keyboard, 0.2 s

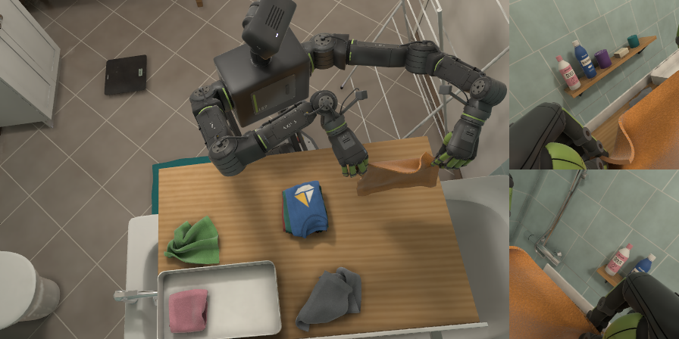R 183 1066 424, 24 93 -28, 39 -36 -85, 0, tips 17 37 125, 22 51 126, 8 50 126, -13 47 122, -28 49 109. L 399 1078 439, -31 93 -19, 26 28 93, 0, tips 17 -43 124, 22 -52 126, 3 -45 125, -13 -47 122, -27 -49 109. Base. Camera 2248, -10 92 38, 99 11 0

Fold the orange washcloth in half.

R> a1 f21 w8 i2 j1 L> a1 f21 w8 i3 l1
